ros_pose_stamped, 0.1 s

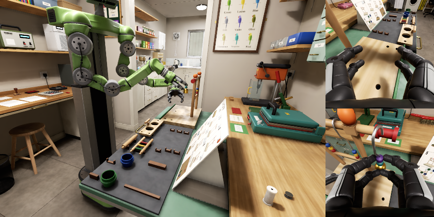R 569 182 276, 78 34 -53, 40 -92 0, 12, tips 18 -14 146, 18 14 146, -18 7 143, -18 -5 143. L 474 292 139, 43 -81 -40, -89 -45 -4, 75, tips 19 46 146, 18 -45 146, -18 -45 146, -18 45 147. Base. Camera 880 -791 462, -41 85 -33, 90 44 3
right_pose: {position: {x: 0.5694, y: 0.1822, z: 0.2765}, orientation: {x: -0.857, y: -0.181, z: -0.473, w: 0.097}}
right_gripper: {position: 0.0120}
right_thumb: {thumb_x: 0.0182, thumb_y: -0.0137, thumb_z: 0.1464}
right_index: {index_x: 0.0184, index_y: 0.0143, index_z: 0.1456}
right_middle: {middle_x: -0.0184, middle_y: 0.0068, middle_z: 0.1430}
right_ring: {ring_x: -0.0184, ring_y: -0.0053, ring_z: 0.1430}
left_pose: {position: {x: 0.4735, y: 0.2920, z: 0.1395}, orientation: {x: 0.705, y: -0.450, z: 0.477, w: 0.273}}
left_gripper: {position: 0.0751}
left_thumb: {thumb_x: 0.0189, thumb_y: 0.0457, thumb_z: 0.1463}
left_index: {index_x: 0.0184, index_y: -0.0453, index_z: 0.1463}
left_middle: {middle_x: -0.0184, middle_y: -0.0450, middle_z: 0.1463}
left_ring: {ring_x: -0.0184, ring_y: 0.0454, ring_z: 0.1467}
base: {forward: 0.0000, left: 0.0000, turn_left: 0.000}

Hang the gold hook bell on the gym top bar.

right_pose: {position: {x: 0.5756, y: 0.1833, z: 0.2757}, orientation: {x: -0.852, y: -0.198, z: -0.473, w: 0.110}}
right_gripper: {position: 0.0001}
right_thumb: {thumb_x: 0.0182, thumb_y: -0.0025, thumb_z: 0.1420}
right_index: {index_x: 0.0184, index_y: -0.0001, index_z: 0.1397}
right_middle: {middle_x: -0.0184, middle_y: 0.0004, middle_z: 0.1402}
right_ring: {ring_x: -0.0184, ring_y: 0.0011, ring_z: 0.1394}
left_pose: {position: {x: 0.4735, y: 0.2921, z: 0.1394}, orientation: {x: 0.705, y: -0.450, z: 0.476, w: 0.273}}
left_gripper: {position: 0.0755}
left_thumb: {thumb_x: 0.0189, thumb_y: 0.0459, thumb_z: 0.1463}
left_index: {index_x: 0.0184, index_y: -0.0456, index_z: 0.1463}
left_middle: {middle_x: -0.0184, middle_y: -0.0452, middle_z: 0.1463}
left_ring: {ring_x: -0.0184, ring_y: 0.0451, ring_z: 0.1466}
